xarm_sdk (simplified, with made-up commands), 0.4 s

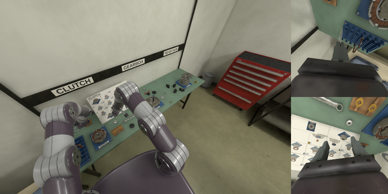R 583 -48 170, 44 11 -89, -60 78 -20, 69. L 578 261 183, 19 54 -82, -92 -20 -35, 1. Base. Camera 16 -38 893, 61 -32 -72, -47 -88 0
right.set_servo_cartesian([583.5, -48.0, 170.3, -167.4, 24.3, -137.0])
right.set_gripper_position(624)
left.set_servo_cartesian([578.4, 261.2, 183.1, -157.0, 27.3, -67.0])
left.set_gripper_position(14)
base.move(0.0, 0.0, 0.0)

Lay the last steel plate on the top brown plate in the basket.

right.set_servo_cartesian([583.6, -47.7, 170.5, -167.4, 24.3, -137.0])
left.set_servo_cartesian([548.1, 223.0, 172.6, -140.2, 21.7, -58.8])
left.set_gripper_position(3)
base.move(0.1, 0.1, 0.0)
